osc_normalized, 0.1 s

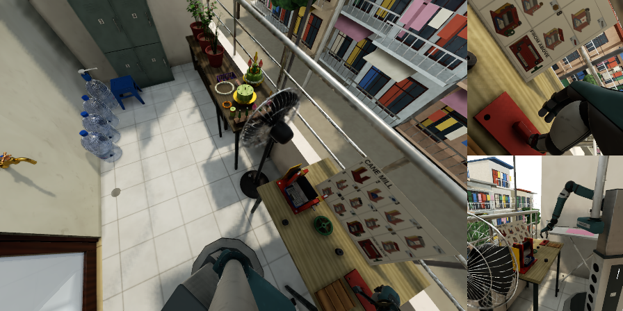R 474 401 60, 20 -11 -97, 49 87 0, 32, tips 15 23 124, 21 70 126, 5 70 125. Base. Head 125 61. Camera -97 227 895, -28 40 -87, 82 57 0

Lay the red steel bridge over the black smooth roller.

[0.005, 0.001, -0.029, 0.000, 0.000, 0.000, 0.33, 0.000, 0.000, 0.000, 0.000, 0.000, 0.000, 0.000, 0.000, 0.000, 0.000, 0.000, 0.000, 0.000, 0.000]
